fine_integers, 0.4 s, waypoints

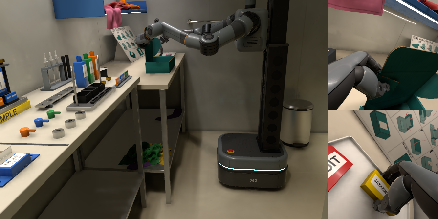R 749 -539 822, 4 -25 -97, 100 4 3, 50, tips 17 15 124, 27 82 124, 6 81 125, -15 79 121. L 699 84 987, -1 -82 -57, -100 3 -2, 1, tips 16 -33 123, 24 -51 125, 6 -51 123, -13 -52 120. Base. Camera 264 1885 1187, 17 -93 -33, -99 -16 -5
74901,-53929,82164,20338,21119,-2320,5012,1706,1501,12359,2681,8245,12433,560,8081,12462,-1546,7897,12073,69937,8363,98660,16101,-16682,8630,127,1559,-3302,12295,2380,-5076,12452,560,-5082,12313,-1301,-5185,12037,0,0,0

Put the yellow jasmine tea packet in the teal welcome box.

74427,-53588,86404,20401,21238,-2552,3501,1731,2646,12245,2668,7507,12434,560,7467,12372,-1541,7658,12125,70061,8205,98562,16123,-16690,8604,0,1868,-6196,10998,2280,-3371,11551,560,-3473,11209,-1309,-5075,11950,-8,0,-5
